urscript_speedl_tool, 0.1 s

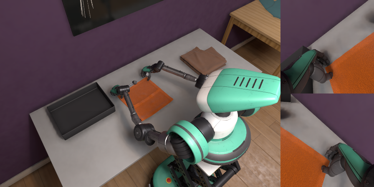R 40 1261 1096, -4 100 -3, -69 -1 72, 32, tips 15 23 124, 21 70 126, 4 70 125, -13 71 121, -27 73 109. L -158 1262 927, 2 100 2, 61 0 -79, 32, tips 15 -23 124, 21 -70 125, 4 -70 126, -13 -71 121, -28 -73 109. Base. Camera 1279, 0 80 60, 100 0 0

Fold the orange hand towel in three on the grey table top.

speedl(in_tool([0.001, -0.007, 0.003, 0.00, 0.00, 0.00]), a=5) # right
rq_move(176) # right
set_thumb([0.000, 0.025, 0.000]) # right
set_index([0.000, -0.030, 0.000]) # right
set_middle([0.000, -0.025, 0.000]) # right
set_ring([0.000, -0.020, 0.000]) # right
set_little([0.000, -0.025, 0.000]) # right
speedl(in_tool([0.000, 0.005, 0.001, 0.00, 0.00, 0.00]), a=5) # left
rq_move(176) # left
set_thumb([-0.003, -0.031, -0.001]) # left
set_index([0.000, 0.020, 0.000]) # left
set_middle([0.000, 0.030, -0.005]) # left
set_ring([0.005, 0.020, 0.000]) # left
set_little([0.000, 0.025, 0.000]) # left
set_base([0.000, 0.000, 0.00])
